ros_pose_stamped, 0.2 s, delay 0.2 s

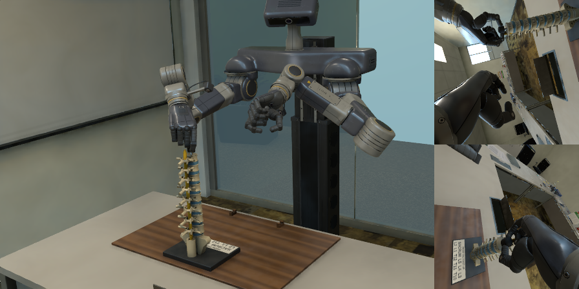R 636 2 343, 0 0 -100, 61 79 0, 7, tips 18 31 107, 18 62 109, 6 45 63, -10 43 56, -22 42 51. L 549 212 405, 61 61 -50, -71 70 0, 10, tips 18 -29 107, 17 -65 108, 6 -43 74, -10 -40 66, -21 -39 60. Base. Camera 1765 1023 780, -75 -61 -27, -62 78 -6
right_pose: {position: {x: 0.6362, y: 0.0017, z: 0.3434}, orientation: {x: 0.321, y: 0.947, z: -0.001, w: 0.001}}
right_gripper: {position: 0.0069}
right_thumb: {thumb_x: 0.0175, thumb_y: 0.0313, thumb_z: 0.1072}
right_index: {index_x: 0.0181, index_y: 0.0616, index_z: 0.1090}
right_middle: {middle_x: 0.0064, middle_y: 0.0448, middle_z: 0.0630}
right_ring: {ring_x: -0.0100, ring_y: 0.0433, ring_z: 0.0555}
right_little: {little_x: -0.0220, little_y: 0.0416, little_z: 0.0506}
left_pose: {position: {x: 0.5486, y: 0.2122, z: 0.4048}, orientation: {x: -0.333, y: 0.800, z: 0.191, w: 0.461}}
left_gripper: {position: 0.0099}
left_thumb: {thumb_x: 0.0176, thumb_y: -0.0290, thumb_z: 0.1065}
left_index: {index_x: 0.0175, index_y: -0.0646, index_z: 0.1080}
left_middle: {middle_x: 0.0064, middle_y: -0.0432, middle_z: 0.0738}
left_ring: {ring_x: -0.0096, ring_y: -0.0404, ring_z: 0.0657}
left_little: {little_x: -0.0211, little_y: -0.0387, little_z: 0.0597}
base: {forward: 0.0000, left: 0.0000, turn_left: 0.000}

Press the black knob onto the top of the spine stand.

right_pose: {position: {x: 0.6357, y: 0.0015, z: 0.3398}, orientation: {x: 0.321, y: 0.947, z: -0.001, w: 0.001}}
right_gripper: {position: 0.0000}
right_thumb: {thumb_x: 0.0197, thumb_y: 0.0562, thumb_z: 0.0911}
right_index: {index_x: 0.0242, index_y: 0.0346, index_z: 0.0879}
right_middle: {middle_x: 0.0064, middle_y: 0.0449, middle_z: 0.0630}
right_ring: {ring_x: -0.0101, ring_y: 0.0436, ring_z: 0.0554}
right_little: {little_x: -0.0216, little_y: 0.0416, little_z: 0.0505}
left_pose: {position: {x: 0.5483, y: 0.2123, z: 0.4049}, orientation: {x: -0.333, y: 0.800, z: 0.192, w: 0.461}}
left_gripper: {position: 0.0103}
left_thumb: {thumb_x: 0.0176, thumb_y: -0.0290, thumb_z: 0.1066}
left_index: {index_x: 0.0176, index_y: -0.0648, index_z: 0.1076}
left_middle: {middle_x: 0.0064, middle_y: -0.0435, middle_z: 0.0733}
left_ring: {ring_x: -0.0096, ring_y: -0.0404, ring_z: 0.0649}
left_little: {little_x: -0.0208, little_y: -0.0386, little_z: 0.0598}
base: {forward: -0.0002, left: -0.0002, turn_left: 0.000}
